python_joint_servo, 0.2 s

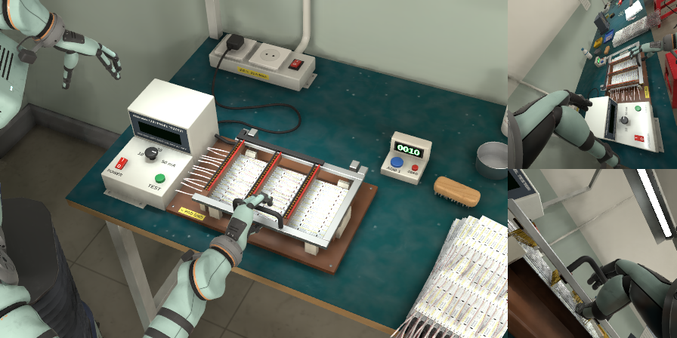R joints 46 65 -20 112 44 -12 23, 664 -188 67, 69 43 -58, 42 42 81, 36, tips 13 15 105, 18 64 106, 4 64 105. L joints 169 68 -87 121 148 -110 122, 414 76 285, -4 0 -100, -100 0 4, 81, tips 13 10 103, 18 -89 104, 3 -90 105. Torso joints 59. Camera 450 -1017 1120, 16 66 -73, 95 -30 -6
right.servo_j([0.800, 1.126, -0.343, 1.947, 0.774, -0.213, 0.402])
right.gripper.move(0.036)
right.move_thumb(0.013, 0.015, 0.105)
right.move_index(0.018, 0.064, 0.106)
right.move_middle(0.004, 0.064, 0.105)
left.servo_j([2.948, 1.189, -1.523, 2.113, 2.575, -1.916, 2.138])
left.gripper.move(0.081)
left.move_thumb(0.013, 0.010, 0.103)
left.move_index(0.018, -0.089, 0.104)
left.move_middle(0.003, -0.090, 0.105)
torso.move(0.059)

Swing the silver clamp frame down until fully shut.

right.servo_j([0.794, 1.124, -0.343, 1.947, 0.770, -0.210, 0.399])
right.gripper.move(0.034)
right.move_thumb(0.012, 0.017, 0.105)
right.move_middle(0.004, 0.063, 0.105)
